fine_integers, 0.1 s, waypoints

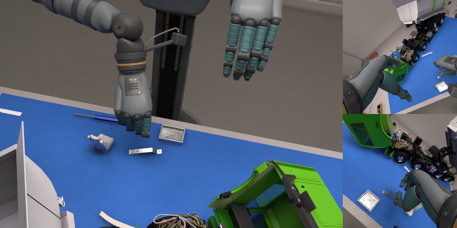R 525 25 92, -4 15 -99, 98 22 0, 5, tips 17 32 105, 18 60 106, 6 43 73, -10 40 65, -21 39 59. L 511 167 338, 0 0 -100, -100 0 0, 96, tips 15 12 123, 21 -106 124, 4 -106 125, -13 -107 122, -28 -104 102. Camera 1037 115 747, -65 -5 -76, -18 98 9
52501,2541,9215,-18837,-23579,-1398,507,1733,3157,10508,1837,5990,10590,628,4337,7335,-984,4027,6530,-2138,3893,5905,51118,16658,33805,22218,-22181,-14,9600,1506,1199,12309,2109,-10565,12424,399,-10618,12530,-1253,-10691,12154,-2814,-10436,10223

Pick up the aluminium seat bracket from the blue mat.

52551,5083,3715,-18973,-23565,-1432,1007,1752,2905,10638,1763,6485,10763,624,4444,7421,-1007,4030,6698,-2041,3893,5967,51097,16829,33803,22222,-22185,-1,9600,1506,1199,12309,2109,-10565,12424,399,-10618,12530,-1254,-10691,12154,-2814,-10436,10223
